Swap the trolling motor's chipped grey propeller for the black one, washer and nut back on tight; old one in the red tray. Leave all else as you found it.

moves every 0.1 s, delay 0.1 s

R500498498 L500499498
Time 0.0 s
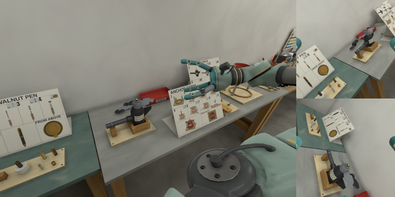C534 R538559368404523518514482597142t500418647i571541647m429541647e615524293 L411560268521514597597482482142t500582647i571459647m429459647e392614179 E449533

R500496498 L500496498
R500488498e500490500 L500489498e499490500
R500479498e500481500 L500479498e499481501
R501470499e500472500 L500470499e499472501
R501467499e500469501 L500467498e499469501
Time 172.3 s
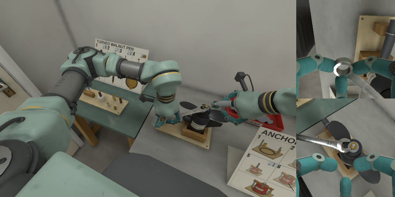C548 R568598329469579553595531509028t500478632i519510633m481511633e637542249 L520618326512599502485500599020t500519631i521489632m495490629e449565349 E525548

L494491489499498500500
L493493491
hold
hold
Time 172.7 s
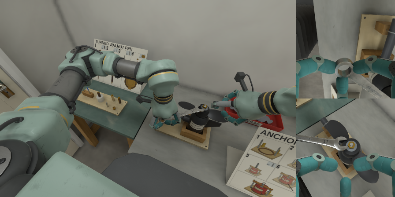C548 R567599328469579553595531509028t500478632i519510633m481511633e634542248 L517616323512599501484501599019t500520632i519489631m493490630e445565349 E525548

Li483513488m510509488
hold
Lt500484488i486513490m512508487
L500499499500502500500
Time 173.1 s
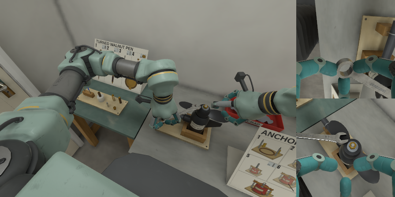C548 R567598328469579553595531509028t500478632i519510633m481511633e635542248 L517615323512599501483501599018t500520633i515489630m491492630e446564349 E525548

L500500498500504498500
L500501498501507497500
L499501498502509495500t500484487i487513491m513507487
L500501498502509495500
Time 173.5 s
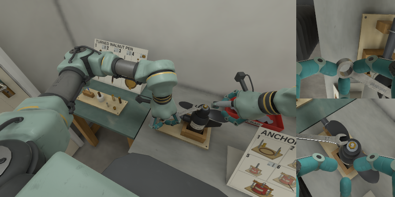C548 R567599328469579553595531509028t500478632i519510633m481511633e635542248 L517616322513599501486501599018t500520633i515489630m491492630e445565348 E525548

L501502499501507496500
L503503499501504498500i489514493
L505503500
L506502501
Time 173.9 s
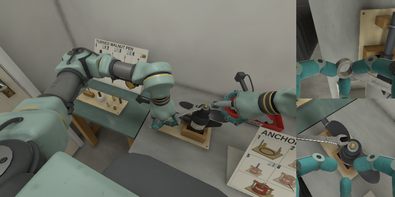C548 R567598328469579553595531509028t500478632i519510633m481511633e636542248 L517617322517599501494500600018t500520632i515488630m490493630e443566348 E525548

L506501502500501500500
L506500503i490516492m515506486
L506500503
L506499503
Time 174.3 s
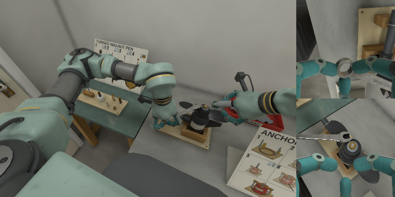C548 R567599328469579553595531509028t500478632i519510633m481511633e635542248 L519618323517599501494500600018t500520632i514488631m490493630e444567348 E525548

L506499503t499484487i491516492m514505488
L506499503t499483486i487515490m507503496
L505499503
L506499503
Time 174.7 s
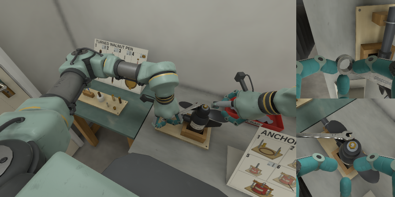C548 R567599328469579553595531509028t500478632i519510633m481511633e635542248 L521618325517599501495500600016t500520633i517490632m495493625e446566348 E525548

L504499503t499483485i487516489m506502497
L503499501
hold
Lt499485487i489516490m504501499
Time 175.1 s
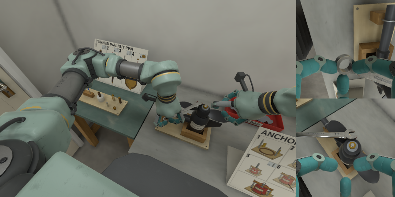C548 R567599328469579553595531509028t500478632i519510633m481511633e635542248 L523618326517599501495500600016t500520632i517490633m495493626e447566348 E525548

Lt499486487m503501499
Lt499488490i493515492m500499501
hold
L495497497m500499501
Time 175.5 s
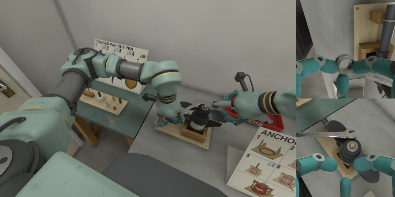C548 R567598328469579553595531509028t500478632i519510633m481511633e635542248 L523618326517599501495500600016t500520632i517490633m496492627e447566348 E525548

L491495494500501499500t500489491i494513494m499505498
L486492491t500492494i496509496m495503501
L485492489500501498500t500491493i494511494m497503499
L485492489t500489492i492513492m501502498
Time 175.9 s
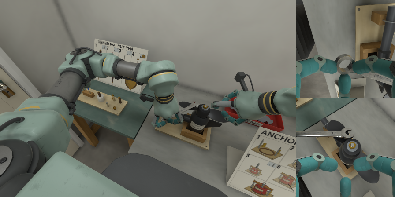C548 R567599328469579553595531509028t500478632i519510633m481511633e635542248 L521617324518598501496500600016t500520632i517490633m494495627e445566348 E525548

L486492490499501499500t500490493i495511494m501501499
L490494492t500491494i497509497m498499502
L494496495i497509497
Lt500490492i495511495m499500500
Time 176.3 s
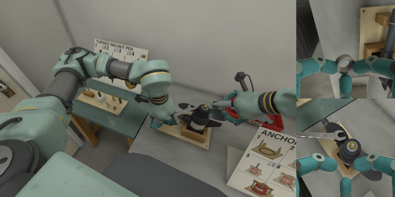C548 R567598328469579553595531509028t500478632i519510633m481511633e635542248 L516615321519598500497501600016t500520632i517490632m493496626e441566348 E525548

Lt500488491i492512493m503502497
Lt500487490i490514491m505503495
Lt500485489i489515490m506503496
R495500501498501500500t500493500i506504500m494503500 Lt500483487i486516487m506504495
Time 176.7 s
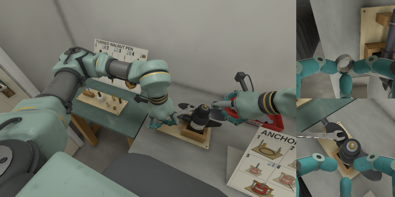C548 R567599328469579553595531509028t500478632i519510633m481511633e635542248 L516615321519598500497501600014t500520632i517490632m495497624e441566348 E525548

R486502505494504501500t500492501m493504500 L499498499501500499500t500484488i487516488m504502498
R477505509488508502500t500493500i506504500
R471506513480513503500 Li488517489
R471507514474518503500
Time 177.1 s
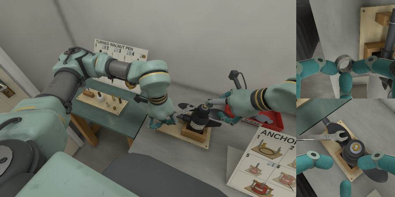C548 R563600330471582548594533502042t500471633i525514633m475515633e633541253 L516615321519598501497500600010t500520632i516489631m499500621e440566348 E525548

R472505514470522503500
R474505512469524501500 Lt499484487i489518489
R476504511469525500500
R477504510469526497500 L500499498i490518490
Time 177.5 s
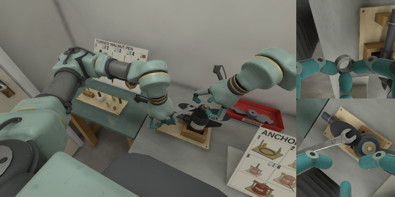C548 R555603334477594525590530468044t500470632i526515633m474515633e621537269 L516615321520598501497500600010t500520632i516489631m500500621e441565348 E525548

R477504510470526496500
R477506510470526493500
R476509510471526492500
R477514509473525490500
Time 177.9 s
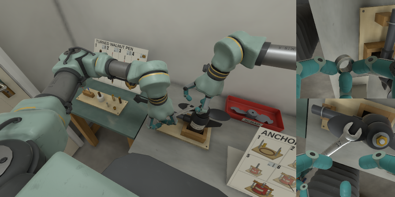C548 R549605337484599500578513439044t500470632i526515633m474515633e604534285 L516615321520598501497500600010t500520632i516489632m500500621e441566348 E525548

R479520505477522490500
R484524501483517491500 Lt499484487i491519491
R491525497490510494500
R496522495495505497500
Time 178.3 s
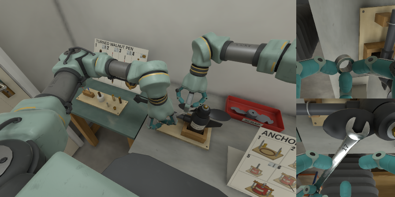C549 R541612338492596473558483421044t500470632i526515633m474515633e586538295 L516615321520598501497500600010t500520632i516489632m500500621e441566347 E525548

hold
hold
hold
Lt499484486i492519490
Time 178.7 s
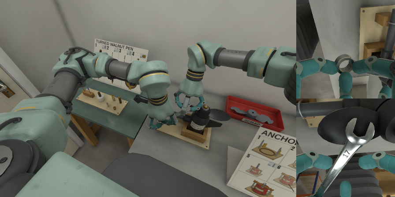C548 R541616338493595471556480419044t500470632i526515633m474515633e583542297 L516615321520598501497500600010t500520632i516489632m500500621e441566348 E525548

R500499498
R500500498
R500503498500499498500
R499507498500498497500
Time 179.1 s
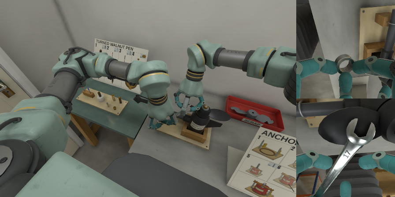C548 R541617338493595471556480420044t500470632i526515633m474515633e583542297 L516615321520598501497500600010t500520632i517489632m500500621e441566347 E525548

R498510496500498497500
R498511495
R499508495
hold
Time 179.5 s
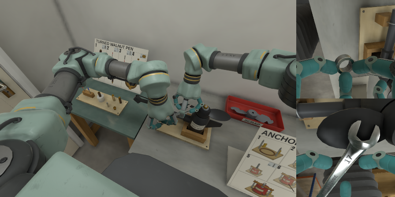C548 R540620337496596471557478421044t500470632i526515633m474515633e581543298 L516615321520598501497500600010t500520632i517489632m500500621e441566348 E525548

hold
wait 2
Rt500501500i497498500m503498500
Rt500502500i496498500m505497500
Ri496498500
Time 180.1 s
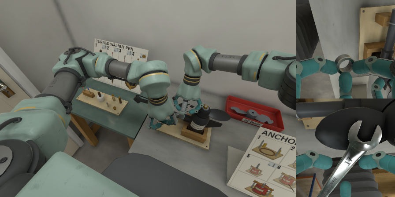C548 R540621337496596471557478421044t500470632i526515633m474515633e581544298 L516615321520598501497500600010t500520632i517489632m500500621e441566348 E525548

Rt500506500i496498500m505497500
Ri496498500m505497500
Ri496497500m505497500
Rt500503500i496497500m505497500
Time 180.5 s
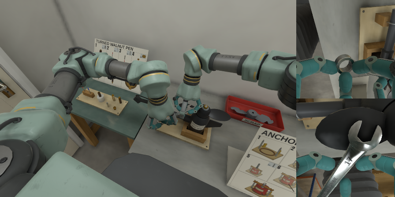C548 R540621337496596471557478421034t500474632i522513633m479512633e581544298 L516615321520598501497500600010t500520632i517489632m500500621e441566348 E525548

Rt500503500i496497500m505497500
Rt500504500i495497500m505497500
Rt500499500i495497500m500500499
Ri495497499
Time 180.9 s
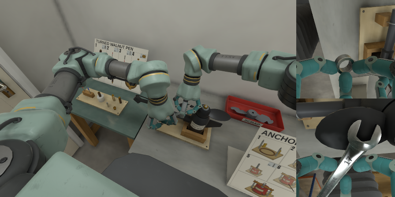C548 R540621337496596471557478421024t500478633i517510633m485509634e581544298 L516615321520598501497500600010t500520632i516489632m500500621e441566348 E525548

Ri495496499
Ri495496499
Ri495496499
Ri495496499
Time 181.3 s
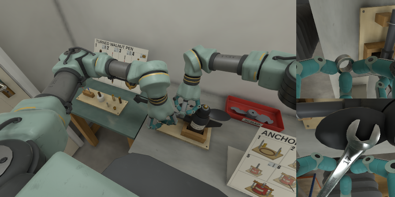C548 R540621337496596471557478421022t500476633i513509633m484509632e581544298 L516615321520598501497500600010t500520632i516489632m500500621e441566348 E525548

Ri495496499
Ri495495499
Ri495495499
Ri495495498
Rt500506498i495495495m504498498
Rt500510496i492493491m509495495
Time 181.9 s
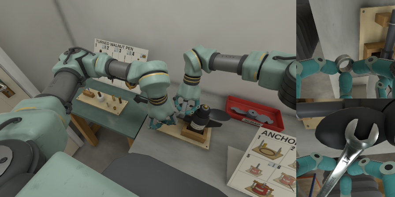C548 R540621337496596471557478421019t500475633i507507635m484509632e581544298 L516615321520598501496500600010t500520632i516489632m500500621e441566348 E525548

Rt500513494i489491488m512493492
Rt500511494
Rt500512494i492490492m508494494
R501499498t500511495i492490493m507494495
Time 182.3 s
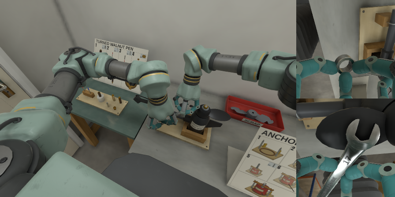C548 R540621337496596471557478421012t500478632i503507630m490508630e581544298 L516615321520598501497500600010t500520632i516489632m500500621e441566348 E525548

Rt500507498i496492496m504496498
Rt500504499i499494498m500498499
hold
hold
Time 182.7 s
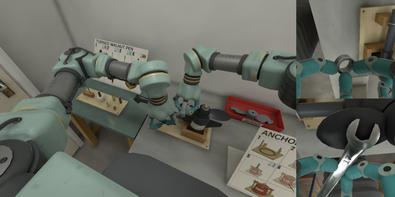C548 R540620337496596471557478421012t500479632i503507631m490508631e581543298 L516615321520598501497500600010t500520632i516489632m500500621e441566348 E525548

Rt500504499i500497498m499499499
Rt500500499i507501500m495501501
Rt500496500i516506501m490504501
Rt500494501i519508502m488505502
Rt500494501i518507501
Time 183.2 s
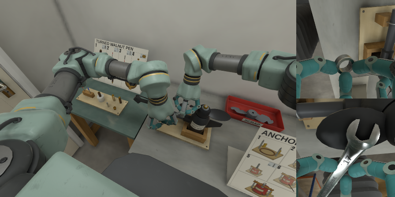C548 R540621337496596471557478421022t500477632i511510631m483510632e581544298 L516615321520598501497500600010t500520632i516489632m500500621e441566348 E525548

Ri510502501
Rt500499500i504500500
Ri500499500
hold
hold
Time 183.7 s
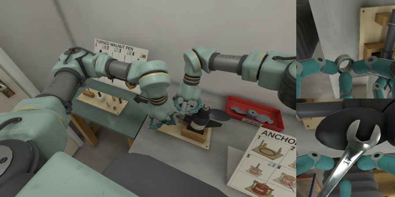C548 R540621337496596471557478421038t500473632i524514632m477513633e581544298 L516615321520598501497500600010t500520632i516489632m500500621e441566348 E525548

R500499498
R500501498
R500502498
R500502498
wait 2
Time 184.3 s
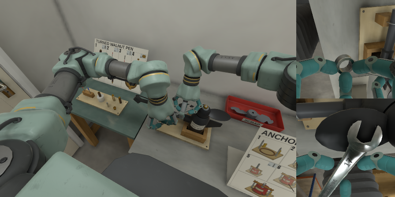C548 R540622337496595471557478421038t500473632i524514632m477513633e581544298 L516615321520598501497500600010t500520632i516489632m500500621e441566348 E525548

hold
Rt500504500i497498500m503498500
Rt500505500i496497500m505498500
Rt500505500m505498500
Rt500503500i496498500m505498500
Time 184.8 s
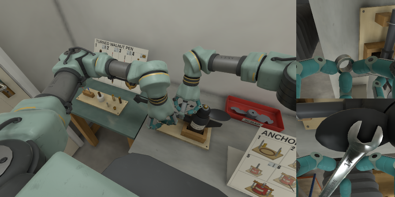C548 R540622337496596471557478421032t500476632i521512633m479512633e581544298 L516615321520598501497500600010t500520632i516489632m500500621e441566348 E525548

Rt500503500i496498500m504497500
Rt500498500i496497500m504497500
Ri496497500m505497500
Ri495497500m500500499
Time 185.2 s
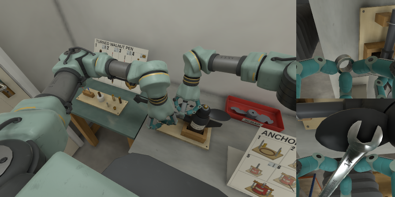C548 R540622337496596471557478421026t500478633i518511633m483510633e581544298 L516615321520598501497500600010t500520632i516489632m500500621e441566348 E525548

Ri495497499
Ri495497499
Ri495496499
Ri495496499
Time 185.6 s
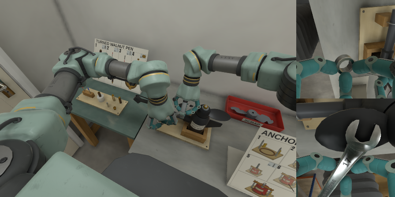C548 R540622337496596471557478421024t500475633i513509633m484510632e581544298 L516615321520598501497500600010t500520632i516489632m500500621e441566348 E525548

Ri495496499
Ri495496499
Ri495496499
Ri495496499
Rt500504499i497497497m501499499
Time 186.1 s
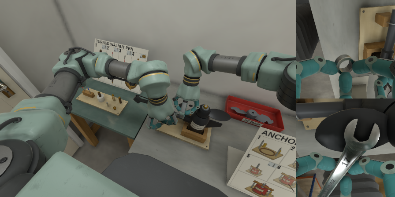C548 R540622337496596471557478421021t500475633i509506634m484510632e581544298 L516615321520598501496500600010t500520632i516489632m500500621e441566348 E525548

Rt500509496i492494492m507495495
Rt500513494i487491487m513492491
Rt500513493i486489485m514492490
Ri490493491m510494494
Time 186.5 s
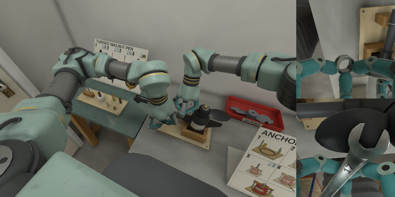C548 R540622337496596471557478421004t500484629i501501628m490506628e581544298 L516615321520598501496500600010t500520632i516489632m500500621e441566347 E525548

Rt500507498i490496494m510495495
hold
Rt500507498i489495493m511494494
Rt500508496i489495491m512494492
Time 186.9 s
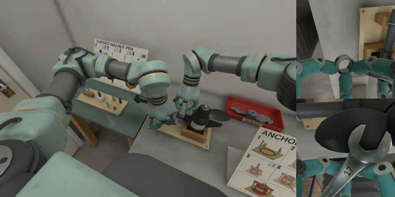C548 R540622337496595471557478421000t500487630i500499629m491505629e581544298 L516615321520598501497500600010t500519632i516489632m500500621e441566348 E525548

Rm513493492
Rt500508495m513493491 Lt499484488i492520490
L500498498500501500500
R501496496501502499500t500509496 L500497498500503500500
R501495492501505499500 L499496497500506500500
R502494488502509499500t500509495 L498496496501509500500
R502494483502513499500i488494489m514492490 L496497494502513499500
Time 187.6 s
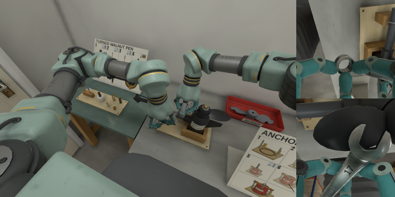C548 R540621336496596471555478419000t500489630i500499630m491505630e582544298 L516614321520598500499500600010t500520632i516489632m500500621e441565347 E525548

R503494480503516499500 L495498493503516499500
R502495476504519498500 L493499493504519498500
R501497473504521498500 L492503492504521498500
R499503471504522497500 L491509492504523497500
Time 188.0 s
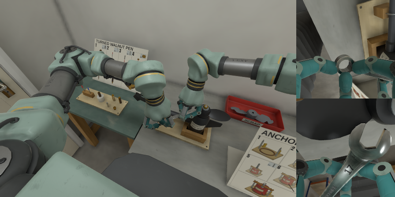C548 R540620331493597475541480411000t500489630i500499630m492505631e590543295 L514614319521598500515497599010t500520632i516489632m500500621e439564347 E525548

R498511470504523497500e522506489 L491517492504524497500
R496520469504524496500e518511491 L491525492504524496500
R495527469503524496500 L491533493504524496500
R493533470503523495500 L491539493504523496500
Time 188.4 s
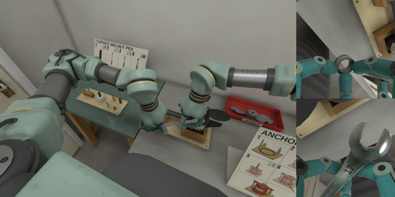C548 R540623322491598482516484403000t500489630i500499630m492505631e598544291 L511618317525597498540491591010t500520632i516489632m500500621e433566346 E525548

R492537473503521495500 L491543493504521496500
R492540476503518495500 L492546494503518495500e480523488
R492542480503515495500 L493548494503515495500
R494543484503511495500 L495549496502512495500
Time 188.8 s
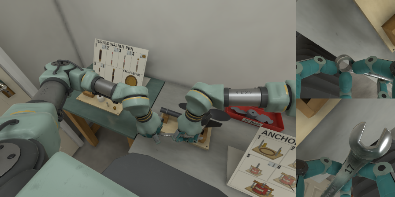C548 R538635313493599487491487401000t500489630i500499630m492505631e600551290 L509632316529596496560485579010t500520632i516489632m500500621e426574343 E525548

R496544488502507495500 L497549496502508496500
R498544493502504496500 L498548497502504496500
R499542496502502497500 L499545498502502497500
R500539498502501497500 L500542499502500497500
